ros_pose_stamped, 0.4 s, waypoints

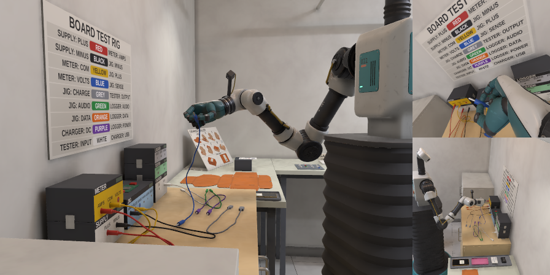R 521 -214 1164, 41 81 -42, 89 -46 0, 1, tips 18 35 106, 19 55 108, 6 45 64, -10 43 57, -22 42 52. Base. Camera 666 864 1198, -16 -98 -8, -99 17 -1
pose: {position: {x: 0.5208, y: -0.2137, z: 1.1639}, orientation: {x: -0.718, y: -0.441, z: -0.460, w: 0.279}}
gripper: {position: 0.0005}
thumb: {thumb_x: 0.0183, thumb_y: 0.0348, thumb_z: 0.1065}
index: {index_x: 0.0186, index_y: 0.0554, index_z: 0.1084}
middle: {middle_x: 0.0064, middle_y: 0.0452, middle_z: 0.0635}
ring: {ring_x: -0.0098, ring_y: 0.0433, ring_z: 0.0567}
little: {little_x: -0.0222, little_y: 0.0421, little_z: 0.0515}
base: {forward: 0.0000, left: 0.0000, turn_left: 0.000}

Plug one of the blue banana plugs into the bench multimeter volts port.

pose: {position: {x: 0.4954, y: -0.2682, z: 1.0775}, orientation: {x: -0.761, y: -0.466, z: -0.384, w: 0.237}}
gripper: {position: 0.0000}
thumb: {thumb_x: 0.0190, thumb_y: 0.0401, thumb_z: 0.1044}
index: {index_x: 0.0195, index_y: 0.0504, index_z: 0.1055}
middle: {middle_x: 0.0064, middle_y: 0.0453, middle_z: 0.0637}
ring: {ring_x: -0.0098, ring_y: 0.0434, ring_z: 0.0568}
little: {little_x: -0.0214, little_y: 0.0417, little_z: 0.0509}
